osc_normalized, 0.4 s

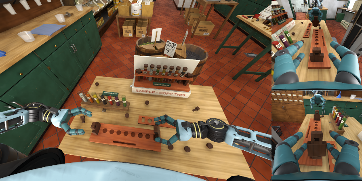R 264 -77 126, -3 94 -33, 100 5 5, 70, tips 19 -43 131, 19 43 131, -19 34 132, -19 -34 132. L 256 271 128, 0 -96 -28, -100 0 0, 69, tips 19 42 131, 19 -43 131, -19 -43 131, -19 43 131. Base. Head 7 52. Camera 126 10 589, 61 7 -79, 12 -99 0

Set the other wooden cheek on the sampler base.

[-0.018, 0.009, -0.092, 0.040, 0.114, -0.040, -0.25, 0.000, 0.000, 0.000, 0.000, 0.000, 0.000, 0.000, 0.000, 0.000, 0.000, 0.000, 0.000, 0.000, 0.000, 0.000, 0.000, 0.000, 0.000, -0.23, 0.000, 0.000, 0.000, 0.000, 0.000, 0.000, 0.000, 0.000, 0.000, 0.000, 0.000, 0.000, 0.000, 0.000, 0.000, 0.000, 0.000]
